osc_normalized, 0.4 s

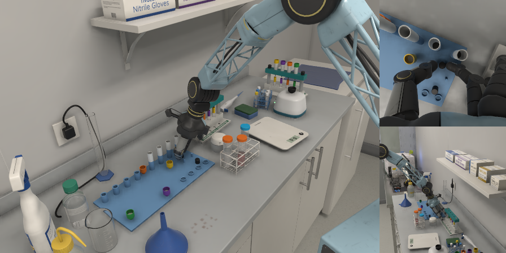R 757 263 934, 27 21 -94, 60 -80 0, 19, tips 0 -24 174, 30 121 160, 0 18 176, -30 120 161. Base. Camera -106 710 1592, 76 -43 -50, -52 -85 -5

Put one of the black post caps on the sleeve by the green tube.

[0.001, 0.000, -0.008, 0.000, 0.000, 0.000, 0.63, 0.000, -0.025, 0.012, 0.000, 0.020, -0.018, 0.000, 0.041, 0.011, 0.000, 0.008, -0.004, 0.000, 0.000, 0.000]
